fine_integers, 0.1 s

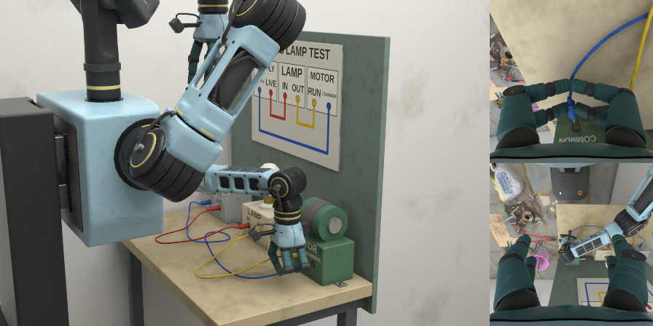R 285 14 477, 0 0 -100, 0 100 0, 112, tips 19 -66 131, 19 66 131, -19 66 131, -19 -66 131. L 453 -10 27, 2 0 -100, 20 98 0, 0, tips 19 4 109, 19 -6 109, -19 -11 107, -19 11 107. Base. Camera -307 -1123 635, 49 84 -25, 86 -50 0
28514,1406,47675,2,-31394,21,11170,1856,-6584,13116,1857,6568,13122,-1857,6568,13122,-1857,-6568,13122,45313,-963,2659,3103,31065,41,0,1857,425,10874,1857,-629,10871,-1857,-1063,10689,-1857,1085,10734,0,0,0

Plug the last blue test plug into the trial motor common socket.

28521,1413,47673,1,-31397,36,11170,1856,-6583,13116,1857,6567,13122,-1857,6567,13122,-1857,-6567,13123,45994,-968,2600,3013,31100,-48,4,1857,-907,9658,1857,1270,9046,-1857,578,9318,-1857,-545,9292,-4,0,0
